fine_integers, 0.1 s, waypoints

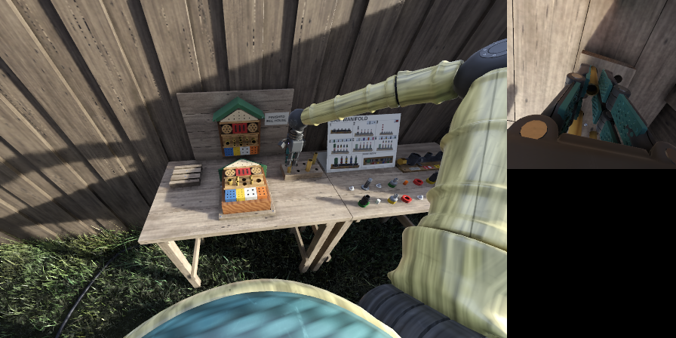R 729 -387 111, 1 -1 -100, 99 -15 1, 14. Base. Camera 131 -23 668, 72 -20 -67, -27 -96 0
72890,-38670,11057,23731,20445,31,1424,0,0,0

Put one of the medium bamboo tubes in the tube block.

72924,-38742,12544,23676,20453,-95,0,8,1,1
